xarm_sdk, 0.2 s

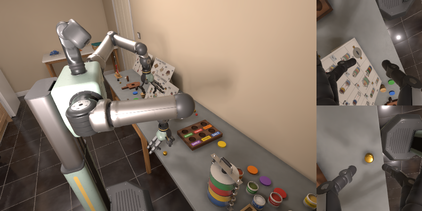R 407 -48 856, -1 0 -100, -100 -8 0, 52, tips 0 -36 145, 23 103 129, 0 34 146, -23 103 129. L 412 299 1074, 0 0 -100, -93 37 0, 53, tips 0 36 145, 23 -101 131, 0 -35 146, -23 -103 129. Base. Camera 210 -784 1665, 20 81 -55, 96 -28 -7
right.set_servo_cartesian([407.5, -47.9, 856.0, 179.7, 0.2, -85.5])
right.set_gripper_position(351)
right.move_thumb(0.0, -35.9, 144.6)
right.move_index(23.0, 103.2, 128.6)
right.move_middle(0.0, 33.9, 146.2)
right.move_ring(-23.0, 102.5, 129.0)
left.set_servo_cartesian([411.7, 299.4, 1073.8, -179.8, -0.1, -111.9])
left.set_gripper_position(354)
left.move_thumb(0.0, 35.6, 145.1)
left.move_index(23.0, -100.9, 130.7)
left.move_middle(0.0, -34.6, 146.3)
left.move_ring(-23.0, -102.6, 128.8)
base.move(0.0, 0.0, 0.0)

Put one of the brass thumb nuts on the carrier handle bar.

right.set_servo_cartesian([407.0, -46.4, 834.0, 179.7, 0.2, -85.5])
right.set_gripper_position(287)
right.move_thumb(0.0, -30.9, 144.6)
right.move_index(23.0, 103.3, 129.0)
right.move_middle(0.0, 29.0, 146.2)
right.move_ring(-23.0, 102.7, 128.7)
left.set_servo_cartesian([411.8, 299.5, 1073.7, -179.8, 0.0, -111.9])
left.set_gripper_position(355)
left.move_thumb(0.0, 36.0, 145.1)
left.move_index(23.0, -102.9, 129.1)
left.move_middle(0.0, -35.1, 146.8)
left.move_ring(-23.0, -102.1, 129.3)
